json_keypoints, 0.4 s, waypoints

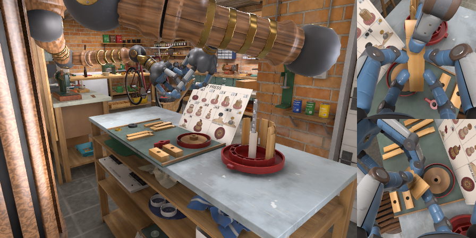R 602 62 312, 5 64 -76, 38 -72 -58, 22, tips 0 -22 178, 146 0 158, 0 20 178, -142 0 161. L 586 100 273, 36 -72 -59, -45 -69 56, 40, tips 0 30 177, 29 -3 177, 3 -29 176, -29 2 177. Base. Camera -117 -721 439, 61 74 -27, 77 -64 -2
{"right": {"points": [596.0, -15.1, 403.5, 594.2, 77.5, 324.3, 610.3, 46.9, 299.6], "thumb": [0.0, -21.8, 178.2], "index": [145.7, -0.1, 157.9], "middle": [0.0, 20.3, 177.7], "ring": [-142.3, 0.0, 160.9]}, "left": {"points": [541.8, 186.1, 343.9, 572.0, 79.0, 289.8, 599.1, 120.3, 256.3], "thumb": [0.0, 30.3, 177.4], "index": [29.0, -3.4, 176.8], "middle": [2.9, -28.9, 176.4], "ring": [-29.1, 2.1, 177.2]}, "base": [0.0, 0.0, 0.000]}

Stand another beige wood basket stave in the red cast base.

{"right": {"points": [594.8, -13.0, 400.5, 594.9, 76.2, 318.6, 607.4, 52.6, 299.4], "thumb": [0.0, -14.8, 179.2], "index": [146.0, -0.1, 156.5], "middle": [0.0, 15.1, 179.1], "ring": [-146.2, 0.0, 157.1]}, "left": {"points": [541.9, 186.4, 343.9, 575.2, 84.4, 285.7, 595.6, 115.1, 260.6], "thumb": [2.0, 21.2, 172.5], "index": [15.0, 10.5, 169.8], "middle": [-9.4, -16.8, 170.3], "ring": [-15.9, -9.6, 170.8]}}
